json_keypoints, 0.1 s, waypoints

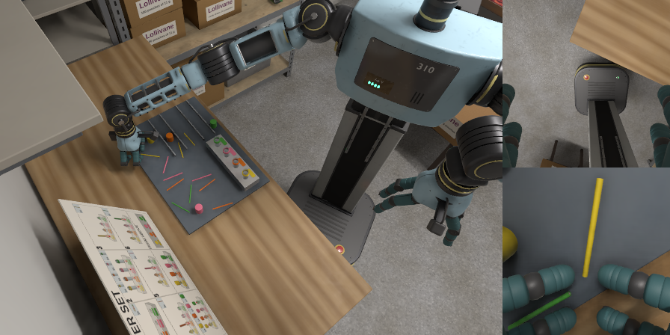R 430 -635 0, 0 0 -100, 88 48 0, 15, tips 19 -15 109, 19 16 109, -19 15 109, -19 -15 109. L 434 126 371, 0 0 -100, 0 -100 0, 112, tips 19 66 131, 19 -66 131, -19 -66 131, -19 66 131. Base. Camera 830 -38 965, -48 -22 -85, -48 88 4
{"right": {"points": [430.4, -635.1, 120.2, 415.1, -643.5, 0.2, 445.4, -626.8, 0.2], "thumb": [18.6, -15.2, 108.7], "index": [18.6, 15.6, 108.6], "middle": [-18.6, 15.5, 108.6], "ring": [-18.6, -15.4, 108.6]}, "left": {"points": [433.8, 126.0, 490.6, 433.6, 60.2, 370.5, 433.5, 191.9, 370.6], "thumb": [18.6, 66.1, 131.0], "index": [18.6, -66.1, 131.0], "middle": [-18.6, -66.1, 131.0], "ring": [-18.6, 66.2, 131.0]}, "base": [0.0, 0.0, 0.000]}

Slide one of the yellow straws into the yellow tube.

{"right": {"points": [430.7, -633.9, 118.5, 419.8, -641.1, -1.4, 441.6, -629.4, -1.6], "thumb": [18.6, -10.2, 108.7], "index": [18.6, 10.6, 108.6], "middle": [-18.6, 10.5, 108.6], "ring": [-18.6, -10.4, 108.6]}, "left": {"points": [434.0, 125.9, 490.5, 434.0, 60.0, 370.5, 433.9, 191.7, 370.5]}, "base": [0.5, 0.7, 0.001]}
